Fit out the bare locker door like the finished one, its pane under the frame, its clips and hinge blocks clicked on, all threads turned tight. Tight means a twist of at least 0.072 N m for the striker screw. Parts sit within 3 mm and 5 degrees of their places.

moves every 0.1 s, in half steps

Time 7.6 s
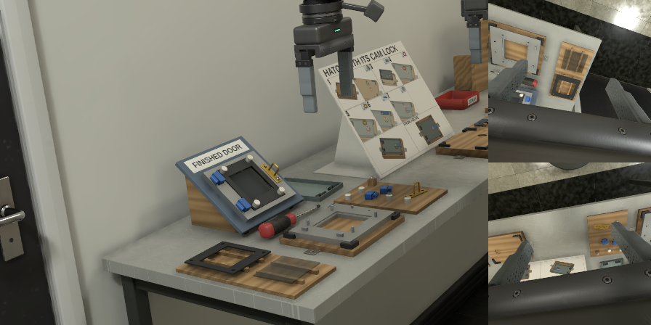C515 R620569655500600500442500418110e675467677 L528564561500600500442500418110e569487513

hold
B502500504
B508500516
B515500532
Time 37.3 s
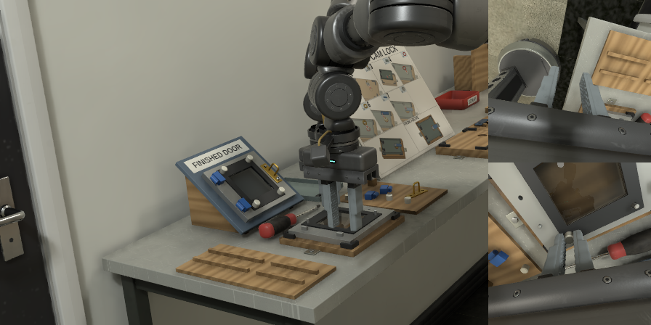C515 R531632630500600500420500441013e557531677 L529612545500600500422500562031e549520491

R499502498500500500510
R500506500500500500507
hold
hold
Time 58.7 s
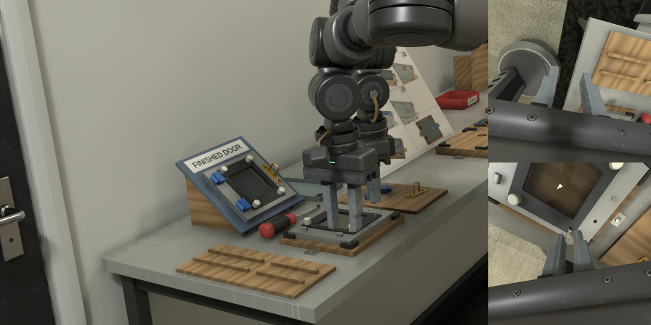C515 R551626614500600500489500599013e556532669 L529612544500600500422500562031e549520491

R502500504500500500500
R501502502
R500510500
R501518497
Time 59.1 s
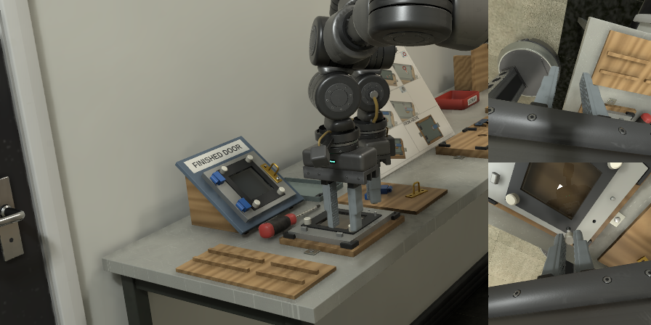C515 R551627614500600500489500599013e556532670 L529612545500600500422500562031e549520491

R502520499
R500516500
R498512501
R500512500
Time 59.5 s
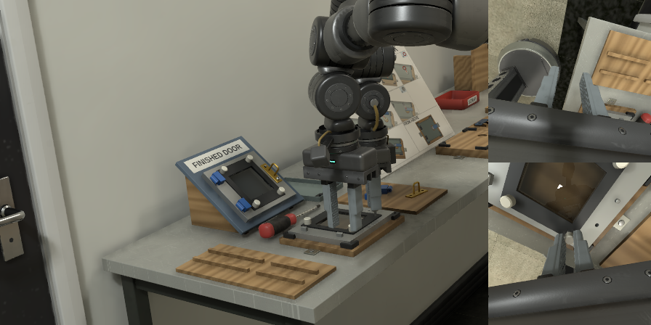C515 R551630614500600500489500599013e555535669 L529612545500600500422500562031e549520491

R503512501
R501516502
R500516500
R500516500
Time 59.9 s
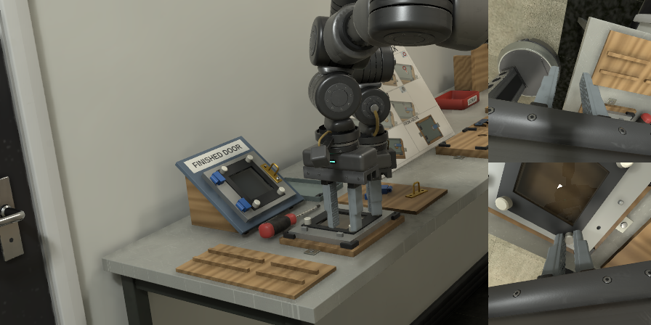C515 R551633614500600500489500599013e555537669 L529612545500600500422500562031e549520491

R500520500
R500526500
hold
hold
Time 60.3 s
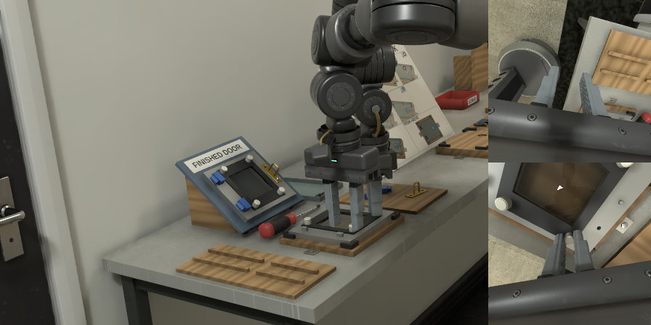C515 R551633614499600500489500599013e555537669 L529612545500600500422500562031e549520491

R500514500
R501504502
R500496500
R500490500
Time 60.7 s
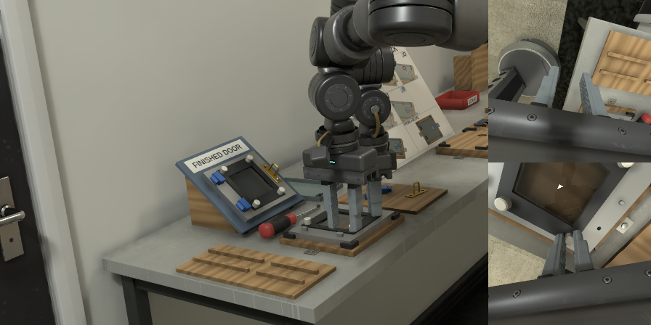C515 R551633614500600500489500599012e555537669 L529612545500600500422500562031e549521491

hold
hold
hold
hold
R500504500500500500510
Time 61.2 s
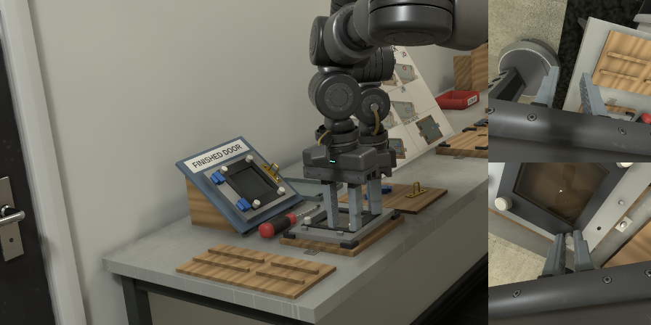C515 R551632614500600500489500599012e555537669 L529612545500600500422500562031e549520491

R500508500500500500507
hold
hold
hold
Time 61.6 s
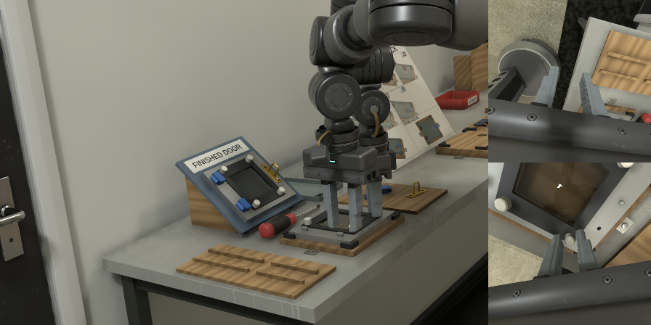C515 R551633614500600500489500599019e555537669 L529612545500600500422500562031e549520491

hold
hold
R501476502
R500454506500502500500
R502454525500514500500
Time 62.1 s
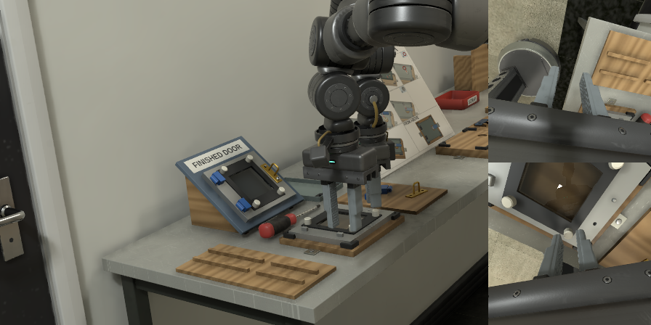C515 R551627615500600500491500600019e555534670 L529612545500600500422500562031e549520491

R508470549500526500518
R508488575500532500500
R508500590500536500500e517494582
R509508594500536500500
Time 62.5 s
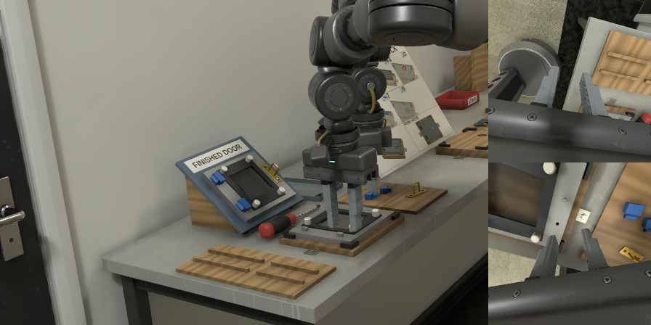C515 R552625631500600500515500599038e558531684 L529612545500600500422500562031e549520491

R511510593500534500500
R511514593499534498500
R510518589499534498500
R507524573502532499500
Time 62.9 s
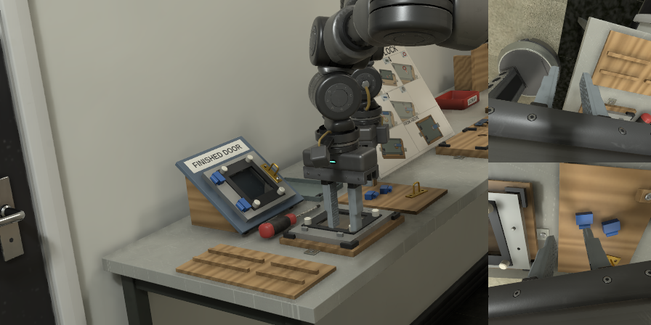C515 R554628650500600499539501592037e564534703 L529612545500600500422500562031e549520491

R504522550502526499500
R504514524500516500500
hold
R500500500
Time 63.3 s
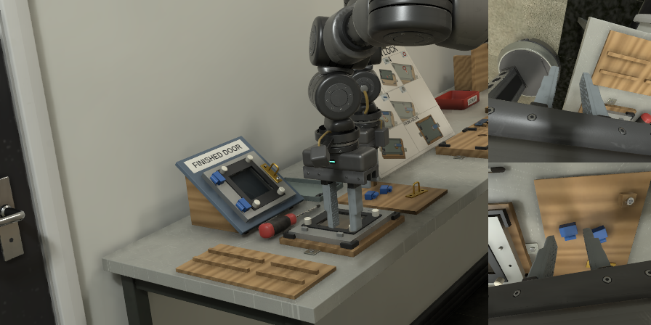C515 R555631655500600499548500588037e567537709 L529612545500600500422500562031e549520491

hold
R500502500
R500512500
R497522499
R497524499
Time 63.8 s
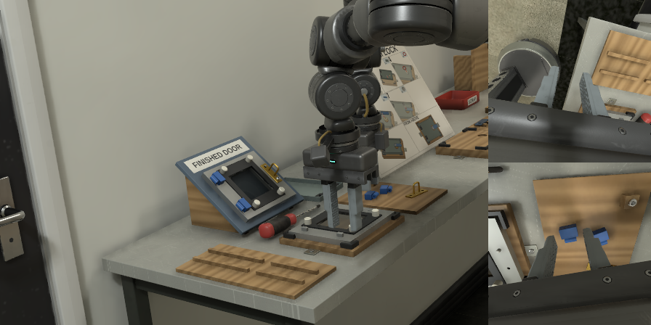C515 R555633655500600500548500588037e566539709 L529612545500600500422500562031e549520491

R498522501
R501518502
R500512500
R500506500
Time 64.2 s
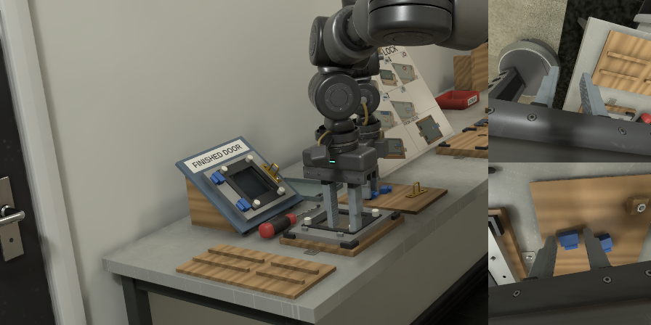C515 R554637655500600500548500588037e566542709 L529612545500600500422500562031e549520491

hold
hold
R500500500500500500462
hold
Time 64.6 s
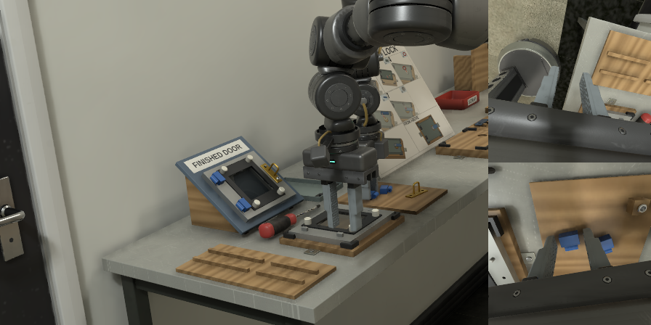C515 R554637655500600500548500588031e566542709 L529612545500600500422500562031e549520491

hold
hold
hold
hold
R496474486500520500500e496476484
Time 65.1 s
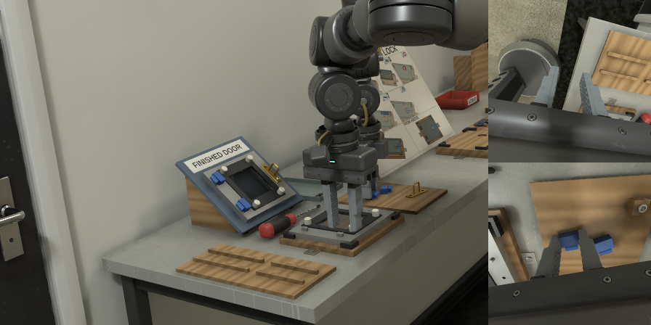C515 R554637655500600500549500587025e566542709 L529612545500600500422500562031e549520491

R489450468500540500500
R479448439502558499500
R469462417502568499500e470456413
R462472399500574500500e467464397
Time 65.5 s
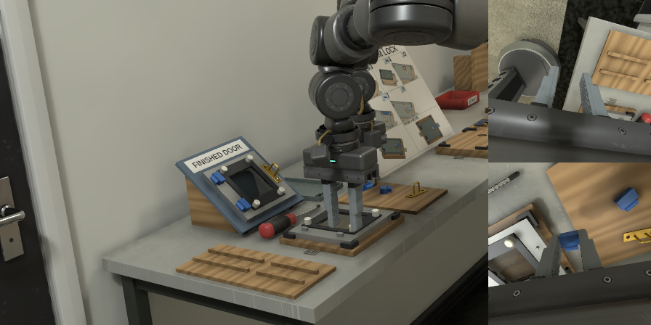C515 R549627641500600500582500557025e562534697 L529612545500600500422500562031e549520491

R460482395500574500500e471486400
R462488395498574501500e474504398
R460492395498572501500e482494395
R460494395500572500500e487498393
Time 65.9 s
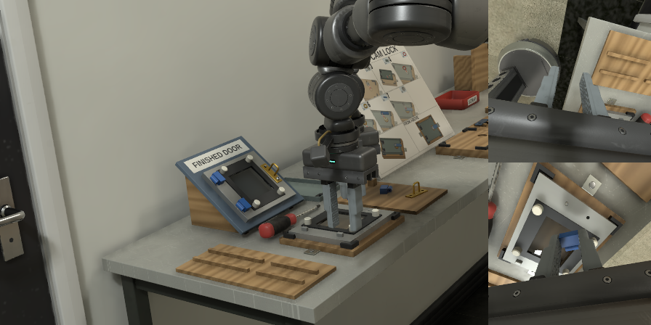C515 R540625618501600500600499507025e556531675 L529612545500600500422500562031e549520491

R460496395501574502500e492512393
R461502397501574502500e496524398
R464506404498574501500e502520397
R471508427499566503500e507510419
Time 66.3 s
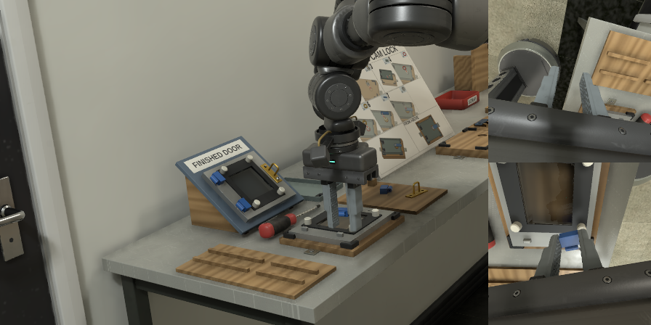C515 R533626597501600500589499455025e556535652 L529612544500600500422500562031e549520491

R482510453501554502500e507510445
R492506477500532500500
hold
R499500503498502501500
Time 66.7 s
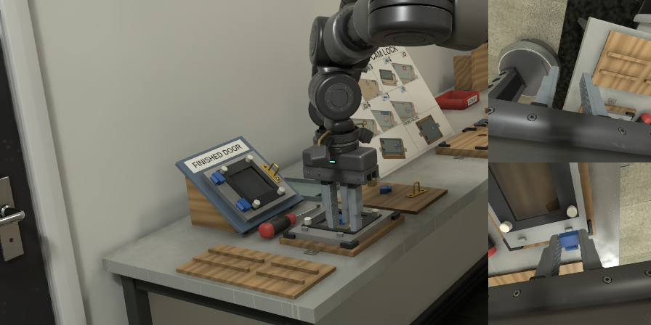C515 R531627593500600500579500438025e557536644 L529612545500600500422500562031e549520491

hold
R500500500
R500502500
R500510500
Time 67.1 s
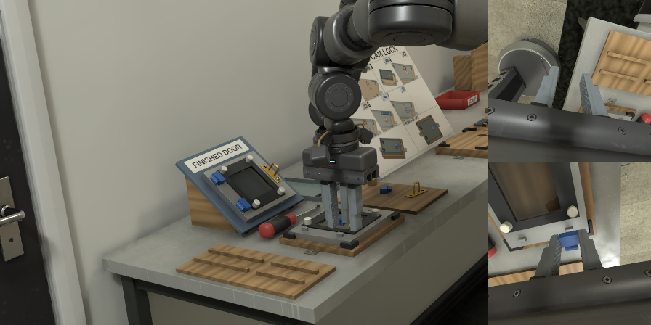C515 R531627593500600500579500438025e556537645 L529612545500600500422500562031e549520491

R501518502
R501518502
R499514503
R500514500
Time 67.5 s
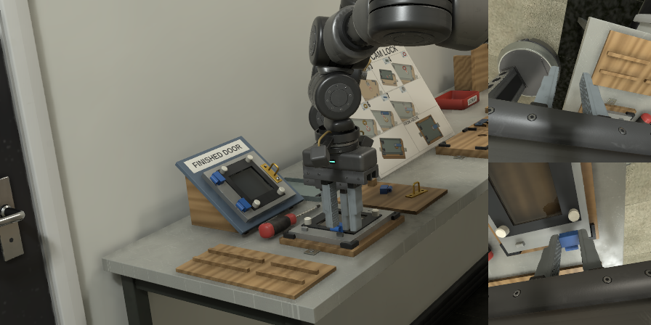C515 R531631593500600500579500438025e556539645 L529612545500600500422500562031e549520491

R500512500
R500512500
R500512500
R500514500
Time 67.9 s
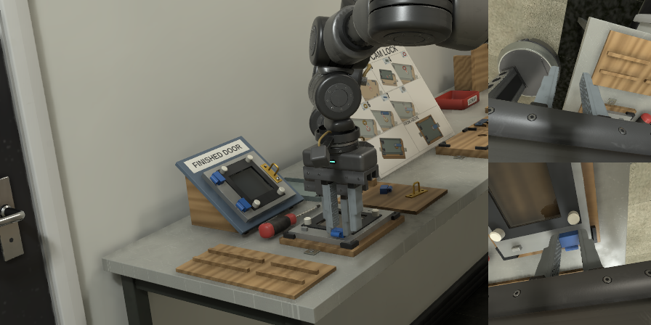C515 R531633593500600500579500438025e556541644 L529612545500600500422500562031e549520491

R500516500
R501522502
R501528502
hold
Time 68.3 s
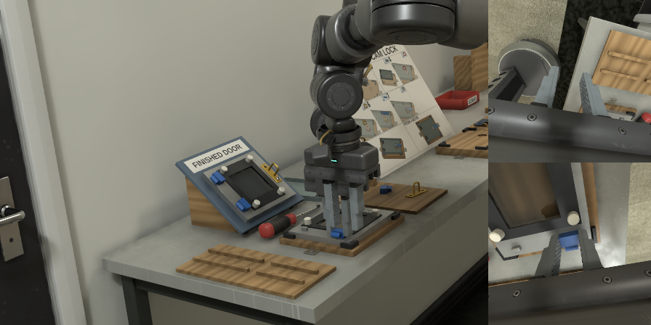C515 R531633593499600500578500438025e556542644 L529612545500600500422500562031e549520491

hold
R501518502
R501508502
R501500502
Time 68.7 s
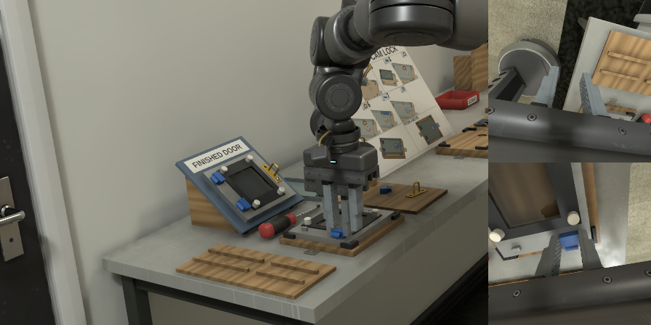C515 R531633593500600500579500438025e556542645 L529612545500600500422500562031e549520491

R501496502
R501494502
hold
R500496500
